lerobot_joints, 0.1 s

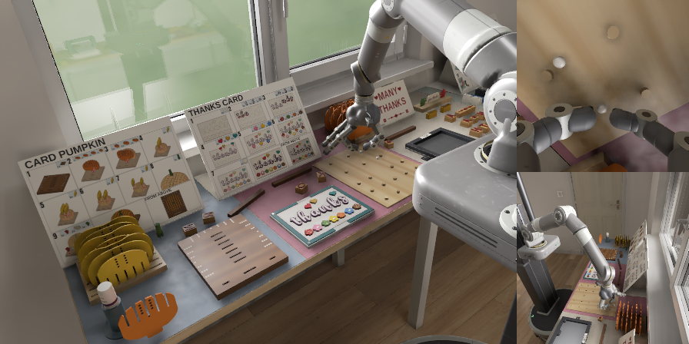R joints 10 62 -12 78 6 49 -102, 678 -187 20, 1 3 -100, 51 86 3, 13, tips 0 -19 158, 30 125 157, 0 17 160, -30 125 157. Torso joints 782. Base. Camera -277 681 701, 78 -37 -51, -48 -87 -10
{"j1.pos": 9.8, "j2.pos": 61.9, "j3.pos": -12.2, "j4.pos": 78.1, "j5.pos": 6.4, "j6.pos": 48.6, "j7.pos": -102.2, "grip.pos": 9, "thumb_x.pos": 0.0, "thumb_y.pos": -19.4, "thumb_z.pos": 157.9, "index_x.pos": 30.3, "index_y.pos": 124.6, "index_z.pos": 156.7, "middle_x.pos": 0.0, "middle_y.pos": 17.2, "middle_z.pos": 159.7, "ring_x.pos": -30.3, "ring_y.pos": 124.8, "ring_z.pos": 157.0, "t1.pos": 781.6, "forward.pos": 0.0, "left.pos": 0.0, "turn_left.pos": 0.0}

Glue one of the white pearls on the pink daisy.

{"j1.pos": 9.3, "j2.pos": 63.0, "j3.pos": -13.0, "j4.pos": 77.8, "j5.pos": 8.2, "j6.pos": 47.9, "j7.pos": -103.1, "grip.pos": 9, "thumb_x.pos": 0.0, "thumb_y.pos": -19.9, "thumb_z.pos": 157.7, "index_x.pos": 30.3, "index_y.pos": 124.7, "index_z.pos": 156.6, "middle_x.pos": 0.0, "middle_y.pos": 17.4, "middle_z.pos": 159.7, "ring_x.pos": -30.3, "ring_y.pos": 125.0, "ring_z.pos": 156.9, "t1.pos": 782.3, "forward.pos": 0.2, "left.pos": 0.0, "turn_left.pos": 0.0}
